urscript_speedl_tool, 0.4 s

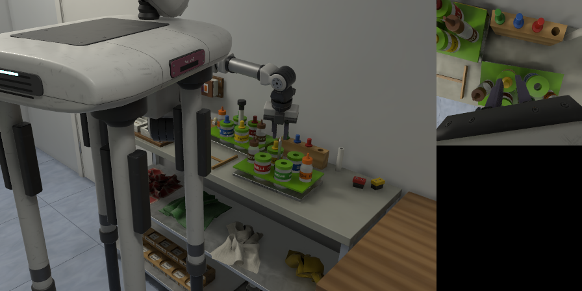R 225 566 1326, 7 97 24, 96 0 -28, 26. Base. Camera 709, 1 42 91, 100 -2 0

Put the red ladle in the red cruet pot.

speedl(in_tool([0.141, 0.130, 0.057, 0.00, 0.00, 0.00]), a=5)
rq_move(185)
set_base([0.000, 0.000, 0.000])
